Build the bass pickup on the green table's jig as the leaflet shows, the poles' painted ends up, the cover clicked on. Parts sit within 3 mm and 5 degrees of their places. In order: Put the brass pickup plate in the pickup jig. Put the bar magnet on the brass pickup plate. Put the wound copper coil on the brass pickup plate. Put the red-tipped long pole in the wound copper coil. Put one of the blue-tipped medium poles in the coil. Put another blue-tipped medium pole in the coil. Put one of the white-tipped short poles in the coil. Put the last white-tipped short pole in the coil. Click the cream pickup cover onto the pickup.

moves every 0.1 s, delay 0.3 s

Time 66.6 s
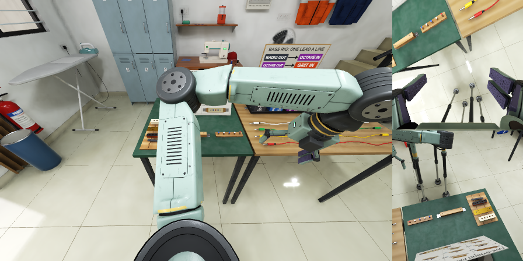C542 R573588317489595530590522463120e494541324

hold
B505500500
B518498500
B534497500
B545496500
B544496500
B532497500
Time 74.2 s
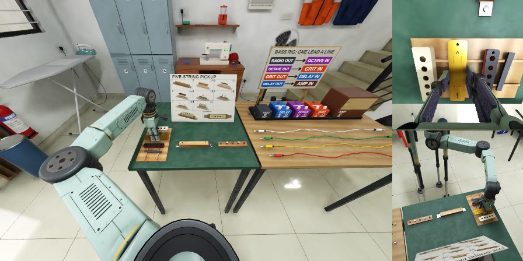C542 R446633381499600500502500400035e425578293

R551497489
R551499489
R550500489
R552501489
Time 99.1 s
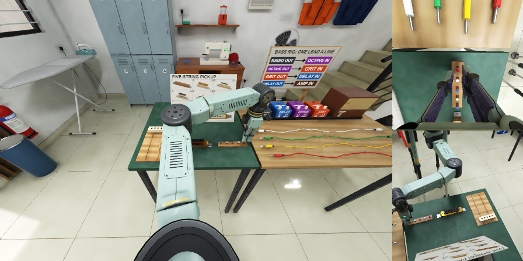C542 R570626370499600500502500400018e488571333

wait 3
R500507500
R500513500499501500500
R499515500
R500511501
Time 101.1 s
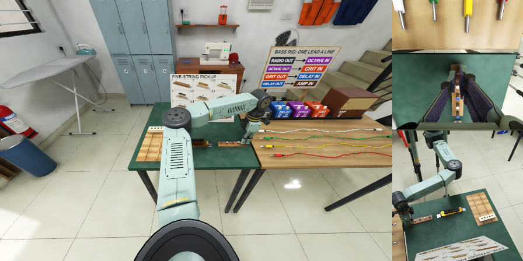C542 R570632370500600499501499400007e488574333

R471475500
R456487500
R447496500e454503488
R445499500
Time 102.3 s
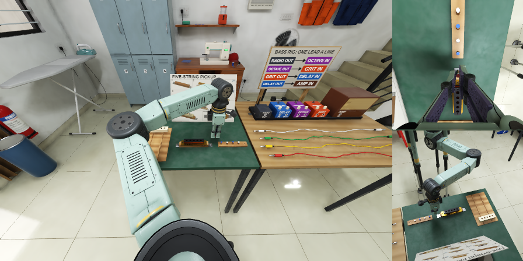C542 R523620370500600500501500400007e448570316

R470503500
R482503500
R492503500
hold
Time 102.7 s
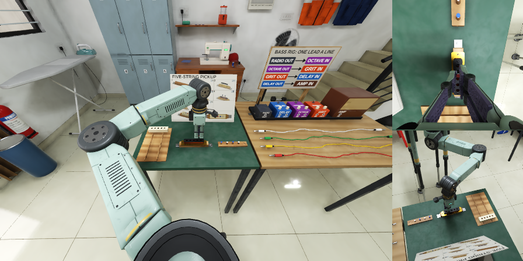C542 R503621370500600499501499400007e437572308

hold
hold
hold
hold
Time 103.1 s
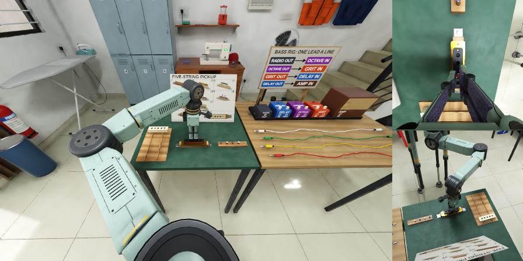C542 R500622370500600499501499400007e436572307

hold
R500502500
R500505500501500500500
R500506500
R500506500
R500506500
R500507500
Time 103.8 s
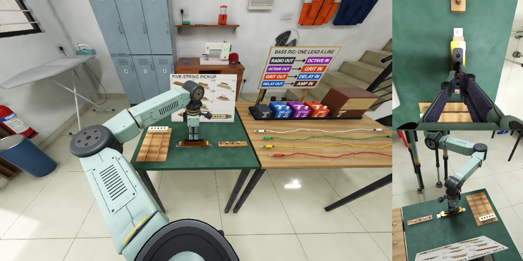C542 R500623369500600500501500400007e436572307

R500507500
R500506500
R500504500
hold
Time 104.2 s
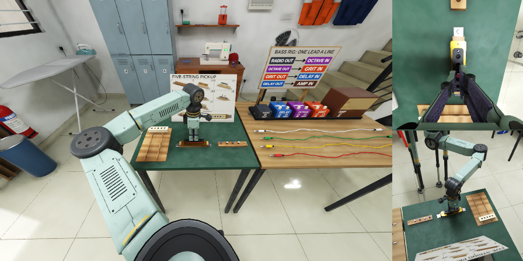C542 R500626370500600500501500400007e436574307

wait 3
R499500500500500500511
hold
R500500500
hold
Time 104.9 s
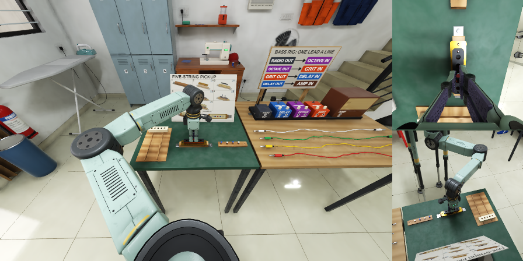C542 R500627370500600500501500400006e436574307

hold
hold
hold
hold
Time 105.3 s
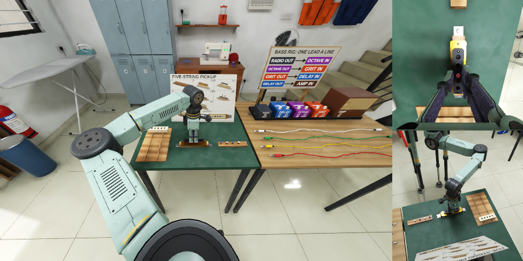C542 R500627370500600500501500400018e436574307

R500494500
R503488500
R517485500
R533489500
R545494501e526498523
R551497501
R553499500
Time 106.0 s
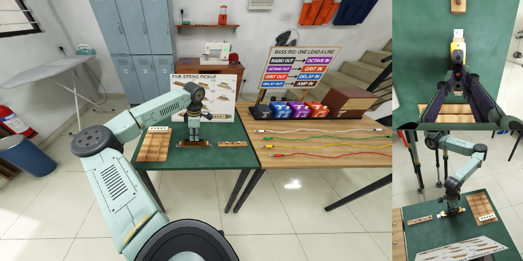C542 R503623370500600500501500400018e437572308

R551501500
R545505500
R538510501
R522512501
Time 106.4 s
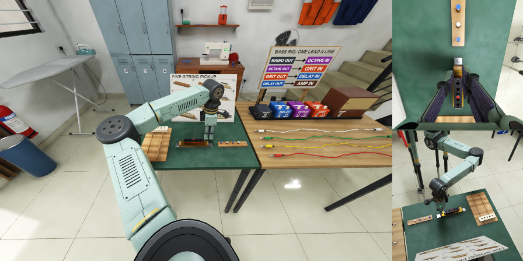C542 R522621370500600500501500400018e449571318

R510512500
R502507500
hold
R500500500
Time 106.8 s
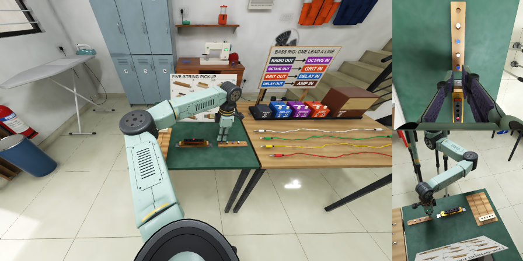C542 R537624370500600500501500400018e460571324

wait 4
R500507500500499500500
R500513500
R500515500
R500511500
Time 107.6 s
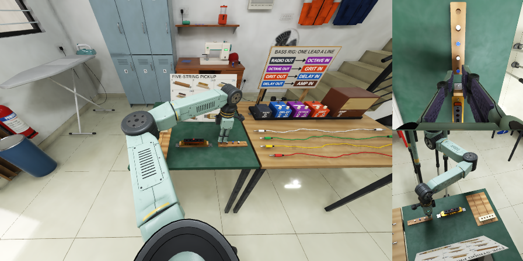C542 R538626370500600500501500400018e460572324

R500506500
hold
hold
R500500500500500500490
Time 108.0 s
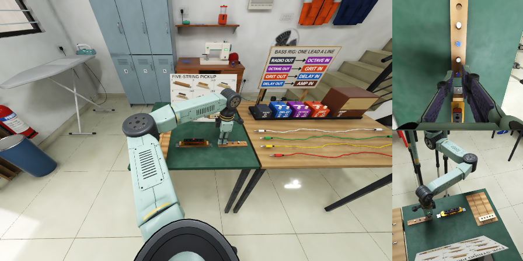C542 R538631370500600500502500400018e460575324

hold
hold
hold
hold
hold
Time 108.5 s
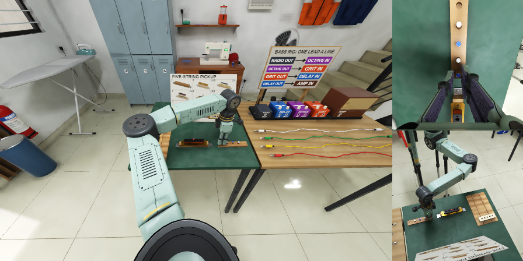C542 R538632370500600500502500400010e460575324

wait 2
R500494500
R499487500
R497475500
R492467500500501500500
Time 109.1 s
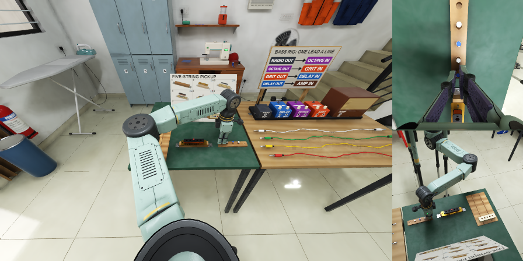C542 R538632370500600500502500400007e460575325

R477471500500505500500
R461482500500510500500
R450493499499512500500
R446497499499513500500e466507478
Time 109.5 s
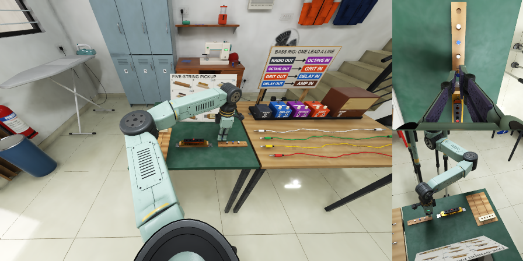C542 R536621370500600500501500400007e458569322

R445500499500513500500
R447501499500513500500
R452502499500512500500
R463504499499510501500
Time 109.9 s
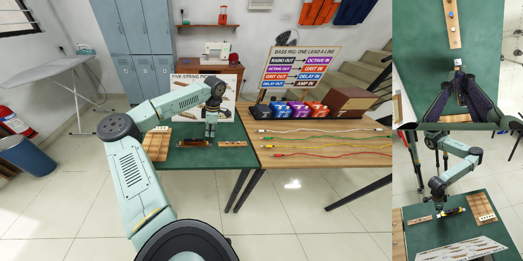C542 R518618370500600500486500401007e447570316

R476508500499506501500
R487510500
R495507500
hold
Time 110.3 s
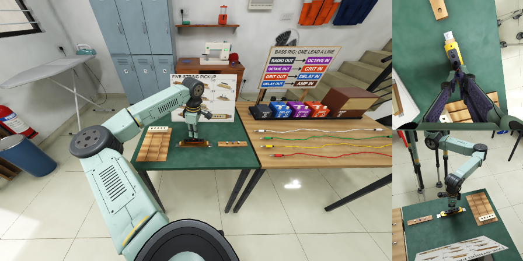C542 R499619369501600500469500405007e436573306

hold
hold
hold
hold
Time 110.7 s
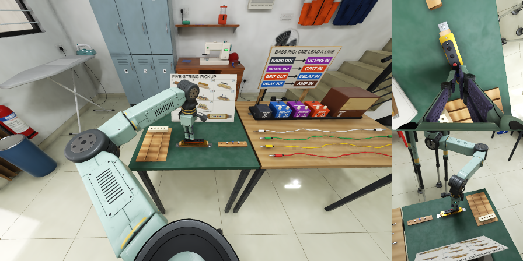C542 R495622369500600499468499405007e434574305

hold
R500503500
R500505501501501500500
R500506500
R500506500
R500507500
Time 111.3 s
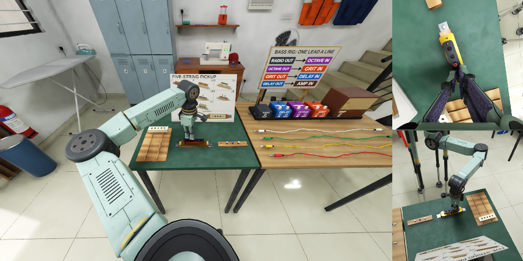C542 R495622369500600499468499405007e434574305

R500508500
R500507500
R499506500
hold
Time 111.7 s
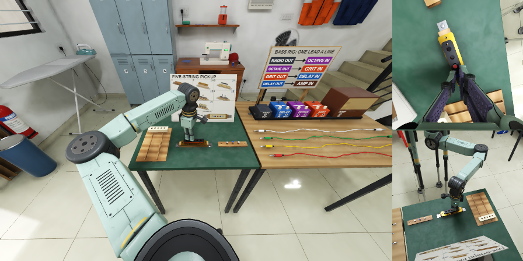C542 R496625369500600500467500406007e434576304

R500501500
hold
hold
hold
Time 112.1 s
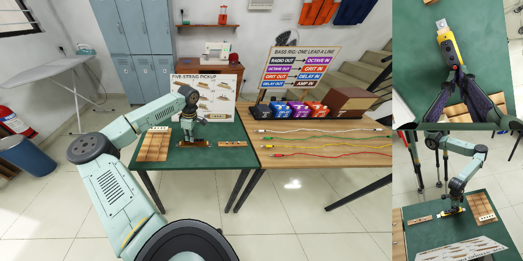C542 R495627369500600500467500406007e433577304

R500501500500500500511
hold
hold
hold
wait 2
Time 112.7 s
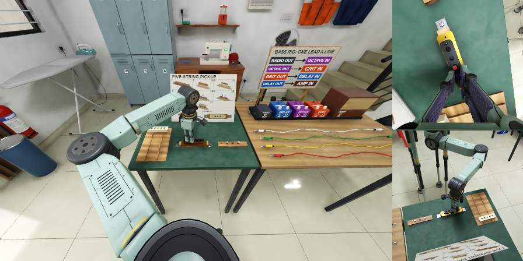C542 R495627369500600500467500406018e433577304

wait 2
R501493500
R503488500
R516486500500497500500
R530489500500494500500
R544493501500493500500
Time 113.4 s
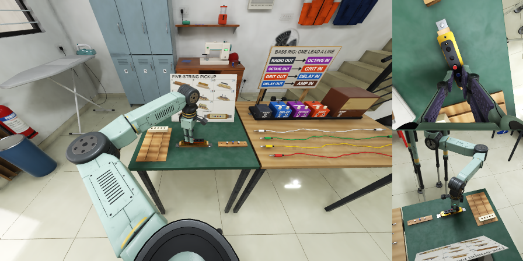C542 R496624369500600500467500406018e434575305

R549497501500492500500
R553500501500491500500
R553500500500491500500
R553500500500491500500
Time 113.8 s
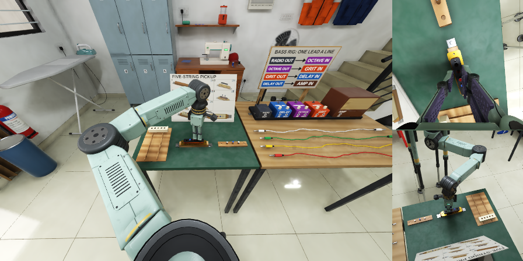C542 R511621370500600500476500403018e443572313

R552500501500491499500
R552500501500491499500e539500521
R551501500500491499500e539502519
R545505500501492500500
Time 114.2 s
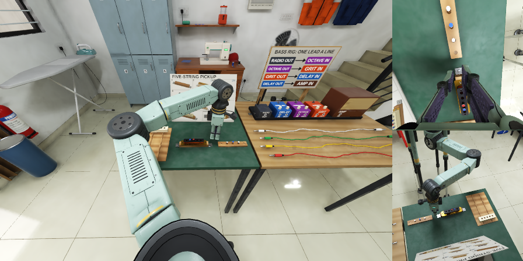C542 R530621370499600500487500401018e453571320

R536509500501493500500
R521512501
R511512500
hold
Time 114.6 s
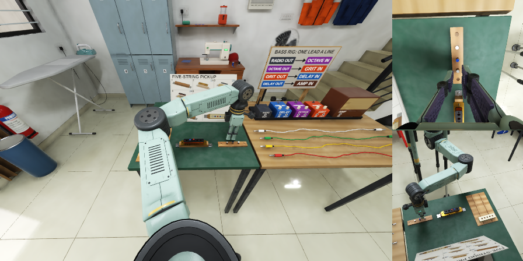C542 R550623370499600500499500400018e469571328

R500502500
hold
hold
hold
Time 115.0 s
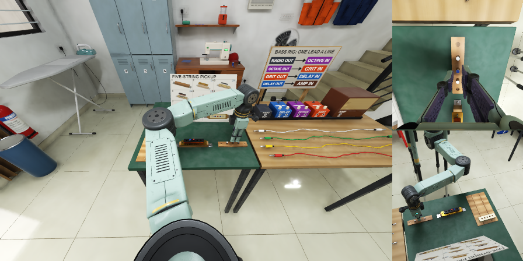C542 R554626370500600500502500400018e474573330

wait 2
R500507500
R500514500
R500515500
R500511500
R500506500
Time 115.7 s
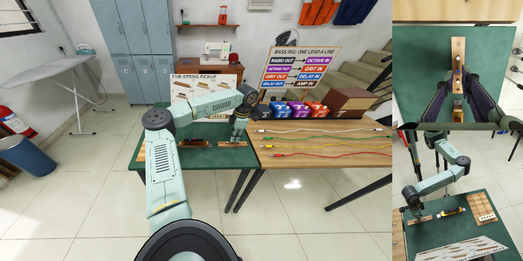C542 R554627370500600500502500400018e474573330

hold
hold
R500500500499500500490
hold
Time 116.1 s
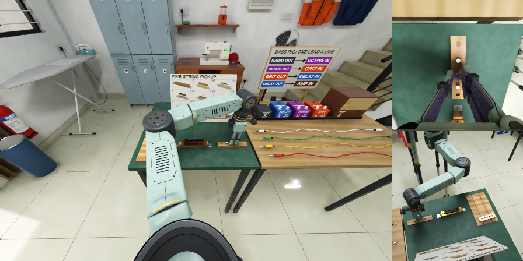C542 R554632370500600500502500400018e473575330

hold
hold
hold
hold
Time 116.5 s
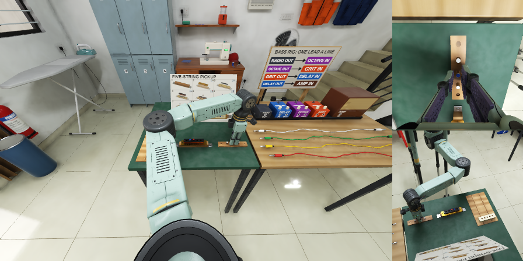C542 R554632370500600499502499400010e474575330

R500494500
R498486500
R493475500
R484469500501499500500
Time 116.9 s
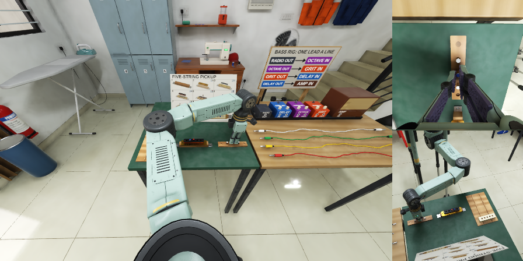C542 R554631370500600499502499400006e474575330

R469475500500494500500
R454488499500489500500
R446498500500487500500
R444500499500488500500
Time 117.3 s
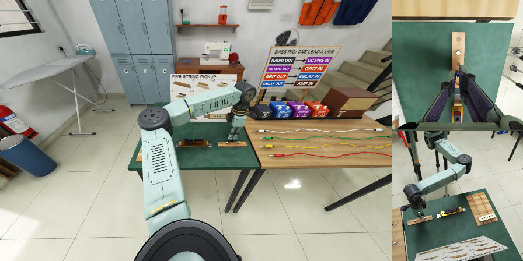C542 R550622370500600500503500400006e471571329

R443500499499488500500
R443500499499488500500e462505475
R448501500499489500500
R456502500500490500500
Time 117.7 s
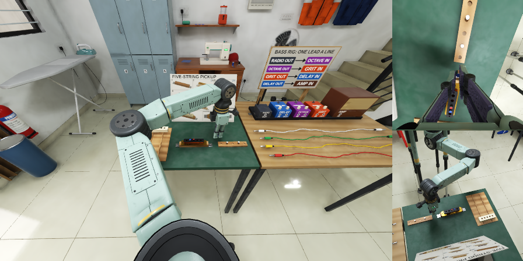C542 R528620370500600500520500402006e455569321

R470503499500493501500
R482504499
R492503500
hold
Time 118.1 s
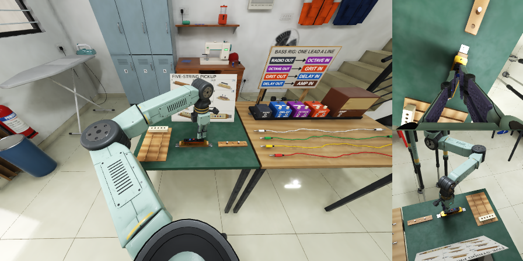C542 R508621370501600500535500406006e441571311

hold
hold
hold
hold
hold
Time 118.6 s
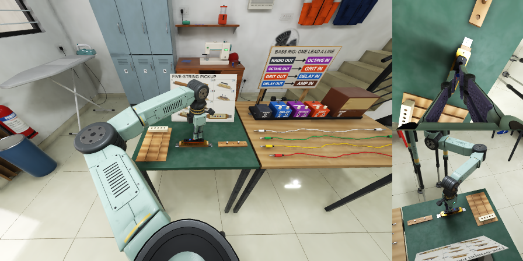C542 R505621369500600500536500407006e438571309

R500502500
R500505501
R500506500
R500506500
R500506500
R500508500
R500508500
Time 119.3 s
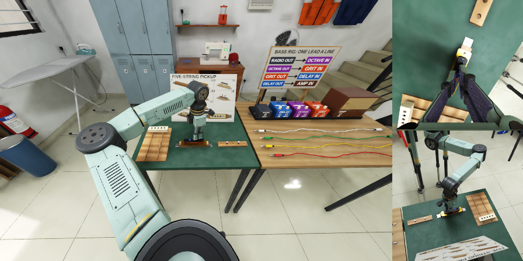C542 R505623369500600500536500407006e438572309

R499506500
hold
R500501500
hold
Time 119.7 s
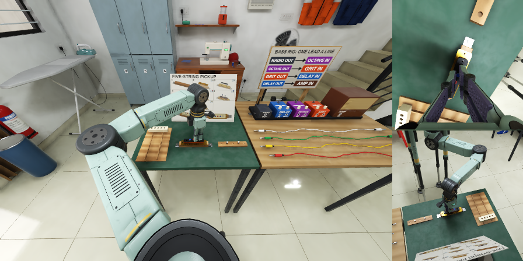C542 R505626370500600500536500407006e438573309

hold
hold
R500500500500500500511
hold
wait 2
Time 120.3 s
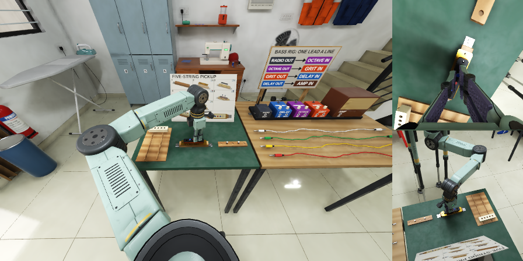C542 R505627370500600500536500407007e438574309

hold
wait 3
R501493500
R505486500500501500500
R519485500500505500500
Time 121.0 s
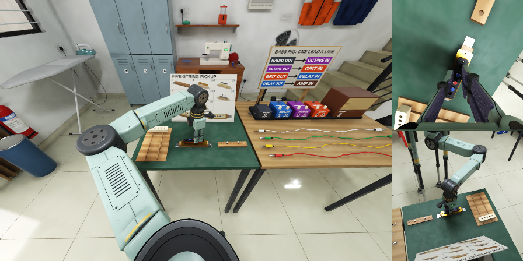C542 R505627370500600500536500407018e438574309

R534490500500509500500
R547495501500511500500
R554498501500513500500
R559500501500514500500
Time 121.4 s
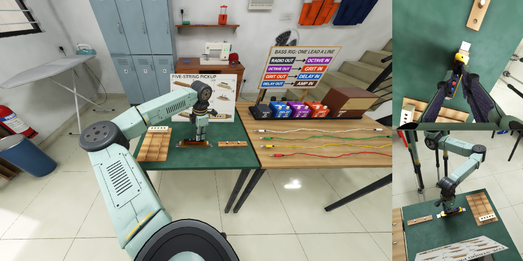C542 R512622370500600500530500405018e443571312

R557501500500514500500
R549504500500512499500
R539507500500510499500
R524511501500506499500
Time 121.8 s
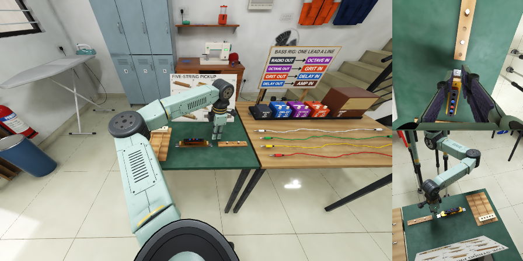C542 R535621370500600499511500401018e458570323

R512512500
R503509500
R500504500501500500500
hold
